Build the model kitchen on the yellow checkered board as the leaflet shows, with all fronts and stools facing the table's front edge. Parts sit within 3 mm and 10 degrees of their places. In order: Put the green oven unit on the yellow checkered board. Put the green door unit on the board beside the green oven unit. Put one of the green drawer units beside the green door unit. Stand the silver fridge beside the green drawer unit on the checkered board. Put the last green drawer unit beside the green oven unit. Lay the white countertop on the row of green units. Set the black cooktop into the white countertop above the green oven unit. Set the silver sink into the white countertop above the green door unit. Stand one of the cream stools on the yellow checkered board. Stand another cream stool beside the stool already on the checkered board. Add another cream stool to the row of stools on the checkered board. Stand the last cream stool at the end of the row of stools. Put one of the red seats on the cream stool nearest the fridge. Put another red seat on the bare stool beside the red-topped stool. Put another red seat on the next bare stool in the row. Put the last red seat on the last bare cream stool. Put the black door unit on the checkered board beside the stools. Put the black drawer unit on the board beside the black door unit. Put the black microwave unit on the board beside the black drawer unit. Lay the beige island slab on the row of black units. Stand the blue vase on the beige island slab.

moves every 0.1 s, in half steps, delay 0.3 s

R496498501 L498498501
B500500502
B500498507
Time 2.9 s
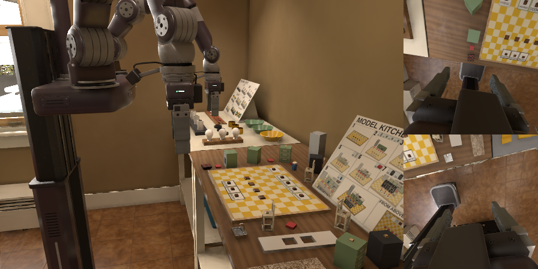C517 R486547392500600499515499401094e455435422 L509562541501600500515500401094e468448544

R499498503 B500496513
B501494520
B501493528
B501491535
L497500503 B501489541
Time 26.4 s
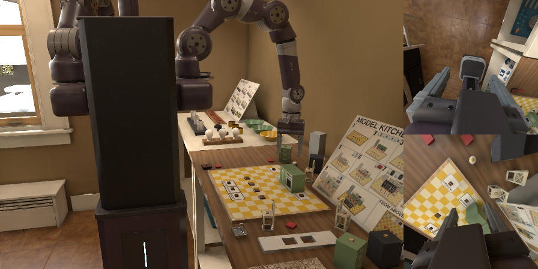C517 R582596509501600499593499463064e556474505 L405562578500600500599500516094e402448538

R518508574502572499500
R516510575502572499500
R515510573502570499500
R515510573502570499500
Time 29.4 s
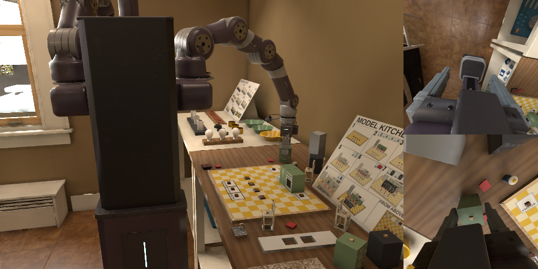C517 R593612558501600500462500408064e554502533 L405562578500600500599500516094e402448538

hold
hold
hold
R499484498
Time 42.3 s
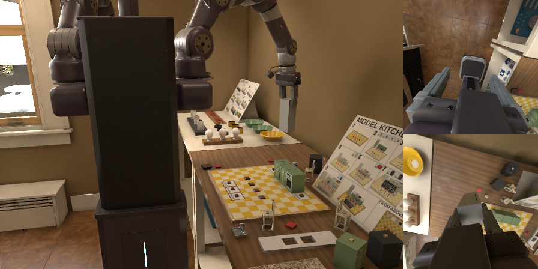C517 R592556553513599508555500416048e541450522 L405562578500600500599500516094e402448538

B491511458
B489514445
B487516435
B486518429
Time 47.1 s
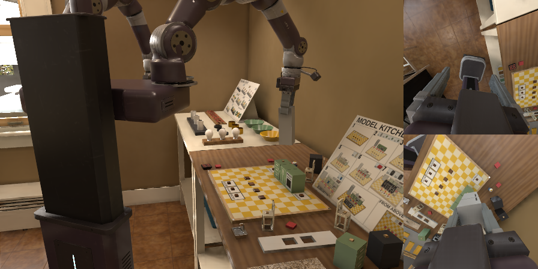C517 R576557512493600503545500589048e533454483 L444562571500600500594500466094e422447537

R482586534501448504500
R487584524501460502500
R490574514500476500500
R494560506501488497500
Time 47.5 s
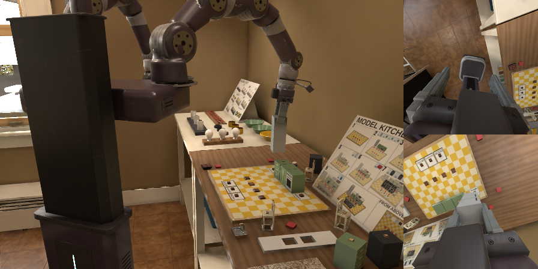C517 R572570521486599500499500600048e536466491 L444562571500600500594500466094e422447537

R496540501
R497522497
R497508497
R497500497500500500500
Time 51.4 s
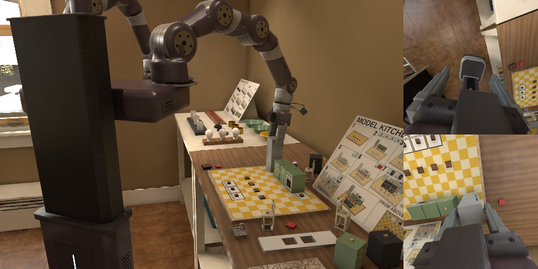C517 R571590525486599498482500598062e539485497 L444562571500600500594500466094e422447537

R500442477500512500500
R501466455499524498500
R506486426499542496500
R510498401500556494500
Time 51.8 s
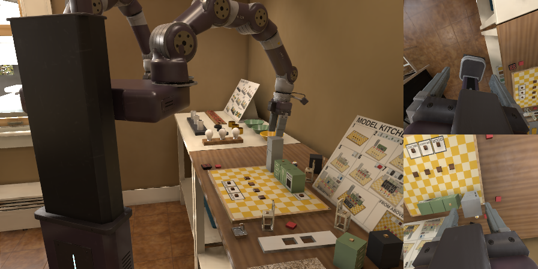C517 R571579524487599499485499599064e537476496 L444562571500600500594500466094e422447537

R513506381499566492500
R513512375496570489500
R512518373493572487500
R512524371492570490500
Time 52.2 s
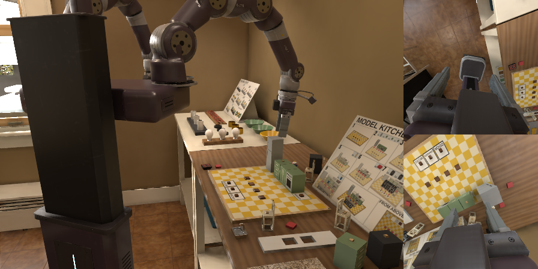C517 R573577507490599503518499598064e538467486 L444562571500600500594500466094e422447537

R512530371491570493500
R512534371492572494500
R512534371495572498500
R509534370497572499500
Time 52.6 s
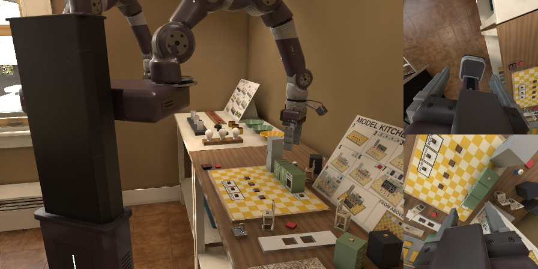C517 R575582480499600503564499577064e540464471 L444562571500600500594500466094e422448537

R510534371497572499500
R510534371497572499500
R512532373497570499500
R512530371497570499500
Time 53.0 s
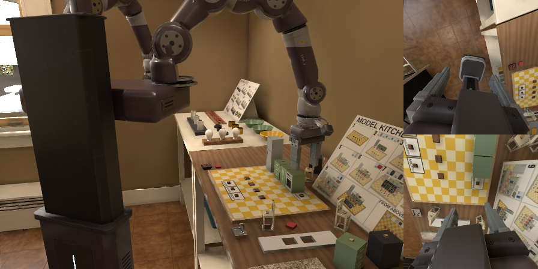C517 R578589453500600501594499534064e544469455 L444562571500600500594500466094e422448537

R512526371498572501500
R512524371498572501500
R512520373497570499500
R512516377497568499500
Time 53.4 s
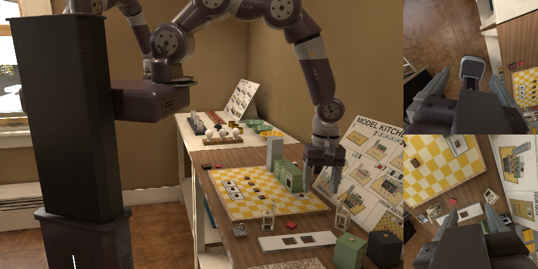C517 R580596426500600501599500483064e546477437 L444562571500600500594500466094e422448537

R509512393497560499500
R507510413497548499500
R504506439497532499500
R504502463497520499500
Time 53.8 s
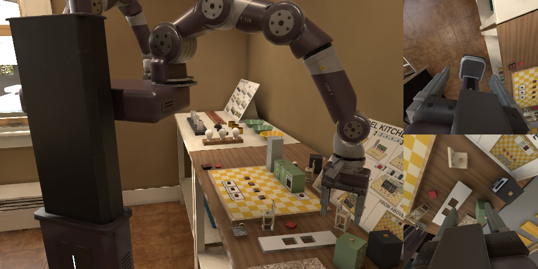C517 R582600400500600501578500437064e544486421 L444562570500600500594500466094e422448537

R502500482
hold
hold
hold
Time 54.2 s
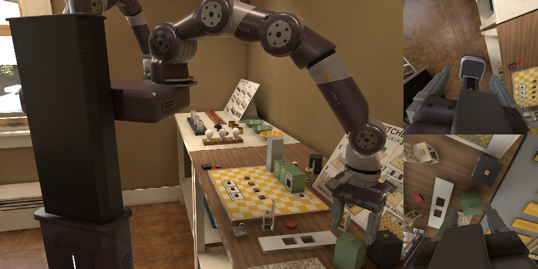C517 R583602389501600500563500422064e542492414 L444562570500600500594500466094e422448537

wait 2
R498498501500502500500
hold
R500498500
hold
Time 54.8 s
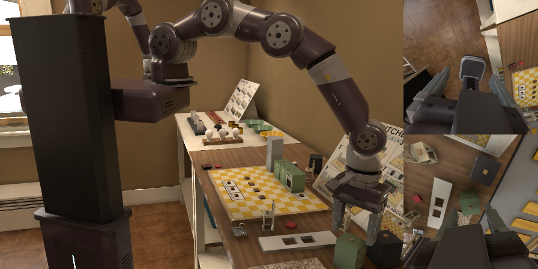C517 R583602388501600499563499422064e542493414 L444562570500600500594500466094e422448537

R498498501
hold
R498500501
R496508499
R496520499500502500500
R496528499
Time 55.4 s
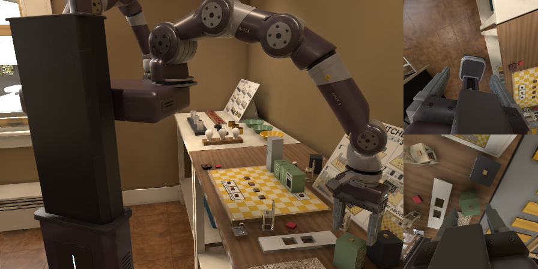C517 R583602389501600499562499422064e542493414 L444562570500600500594500466094e422448537

R497532499
R496530501
R498524501
R498514501
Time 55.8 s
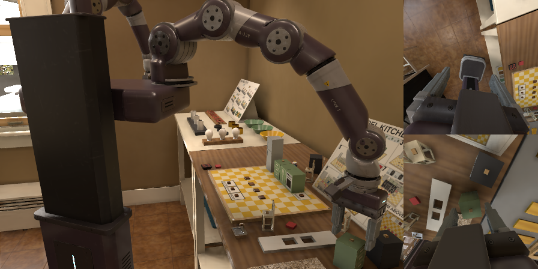C517 R583606389500600500561499421064e542497413 L444562570500600500594500466094e422448537

R499506498
hold
hold
R498498501500500500472
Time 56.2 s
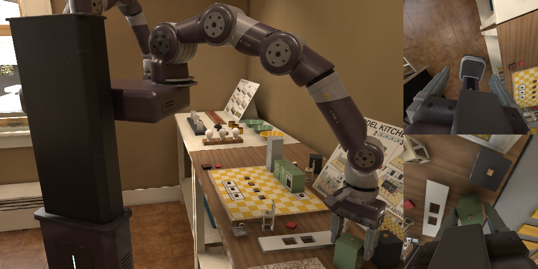C517 R583611389500600500561499421064e542502413 L444562570500600500594500466094e422448537

hold
hold
hold
hold
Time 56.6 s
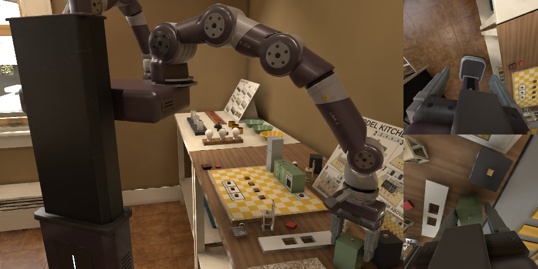C517 R583612388500600499561499421064e542503413 L444562570500600500594500466094e422448537

hold
R497484510500506500500
R497464520500516500500
R496436537500530500500
R495414557500542500500
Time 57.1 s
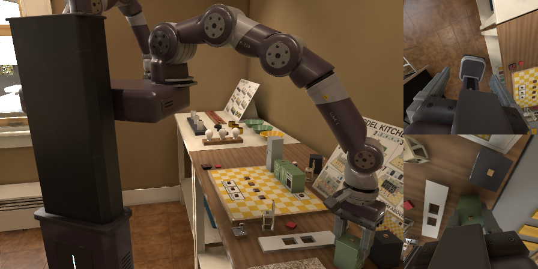C517 R583612389500600500561499421047e542503413 L444562570500600500594500466094e422448537

R494404574502554499500
R496406584503562501500
R495424587503566503500
R495448587503566501500
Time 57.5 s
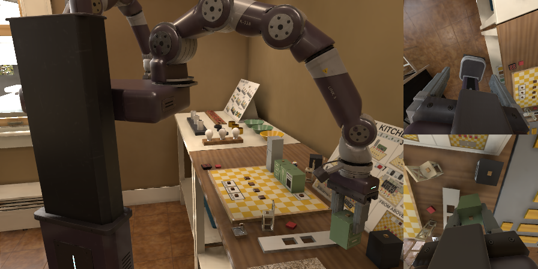C517 R583598398502600498540498408047e543489418 L444562570500600500594500466094e422448537

R495474587503568501500
R495490587503568501500
R495496589503568501500
R495498589502566499500
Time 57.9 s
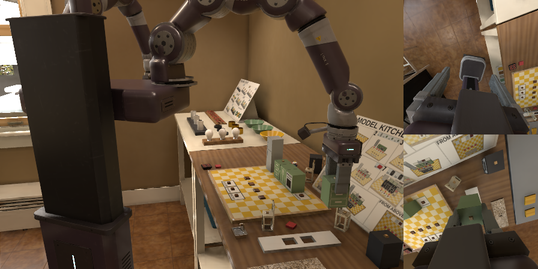C517 R582584416502600499493499400047e543471429 L444562571500600500594500466094e422448537

R495498587502566499500
R495500587502566499500
R495514587502568499500
R496532586500568500500
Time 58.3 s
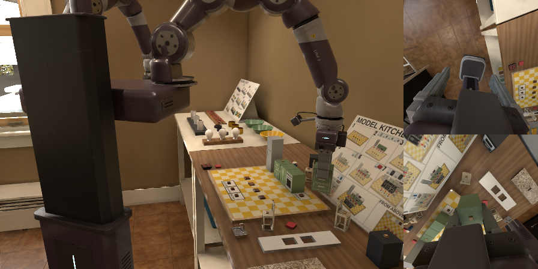C517 R582584435501600499447500415047e544468440 L444562571500600500594500466094e422448537

R495556582502564499500
R496574573502558499500
R496574561502548499500
R495560546502536499500
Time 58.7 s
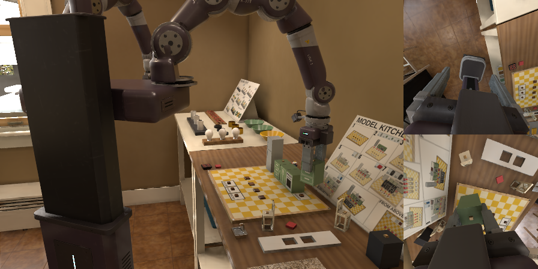C517 R582589453501600499413500450047e546470452 L444562571500600500594500466094e422448537

R495540529501522497500
R497524516501512497500
R498510505
hold
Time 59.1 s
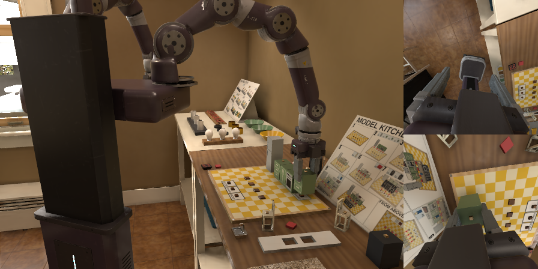C517 R582604465500600500402500480047e549483461 L444562571500600500594500466094e422448537

hold
hold
hold
R497500503
R494504506
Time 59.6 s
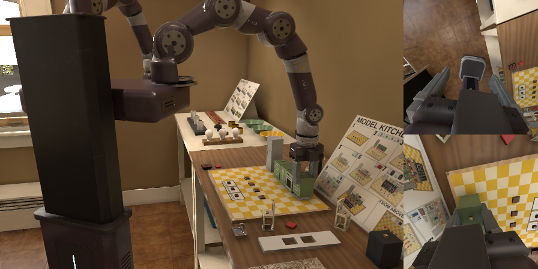C517 R582606466501600500402501483047e549487462 L444562571500600500594500466094e422448537

R495506504
R496506501
R497504499
R497506499
R497506499
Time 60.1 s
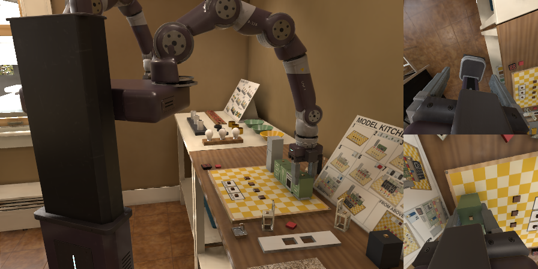C517 R582607467501600500402501483047e549488463 L444562571500600500594500466094e422448537

R497504499
hold
R497500499
hold
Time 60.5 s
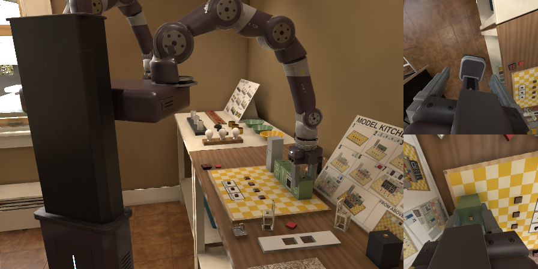C517 R582609467501600500402501483047e549489463 L444562571500600500594500466094e422448537

hold
R497500499499502498513
R497498499
hold
hold
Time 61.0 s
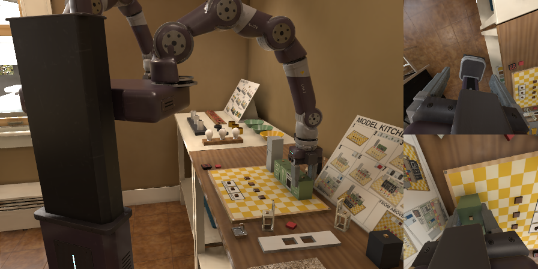C517 R582609467501600500401501483050e550490463 L444562571500600500594500466094e422448537

hold
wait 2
R497482499500498500510
R497466499
R497446497
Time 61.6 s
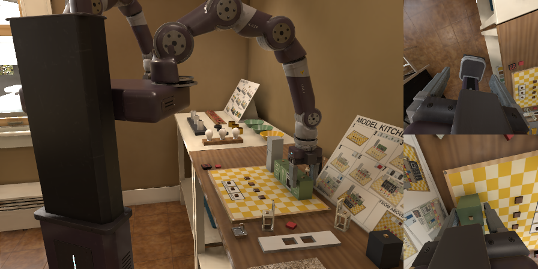C517 R582609467502600500401502484060e549489463 L444562571500600500594500466094e422448537

R495436493500496500500
R490448478500484500500
R484470461501472502500
R479488440501456502500
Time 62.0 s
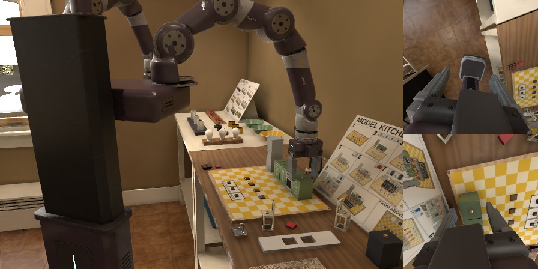C517 R582601467502600500402502482070e548483463 L444562571500600500594500466094e422448537

R473496425498444501500
R468498416498438501500
R467496412500434500500
R467498412501432502500
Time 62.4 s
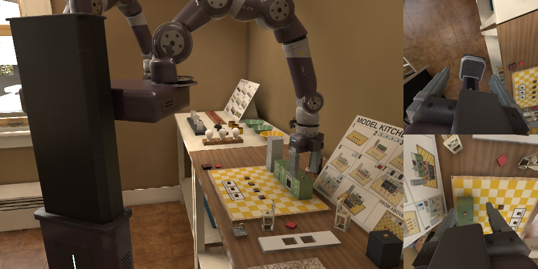C517 R578596458502600500409502458070e547476457 L444562571500600500594500466094e422448537

R467502412498434501500
R467516412498434501500
R467532412498434501500
R468556414498436501500
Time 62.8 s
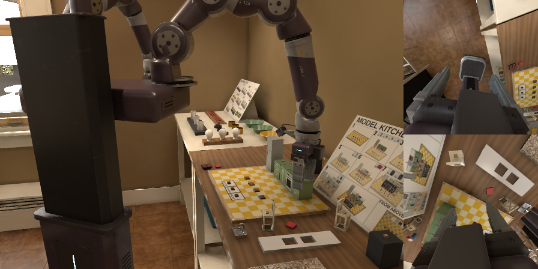C517 R572596440501600501439502421070e545474445 L444562571500600500594500466094e422448537

R471574417498438501500
R473574429498446501500
R478562442497458499500
R484542461497472499500
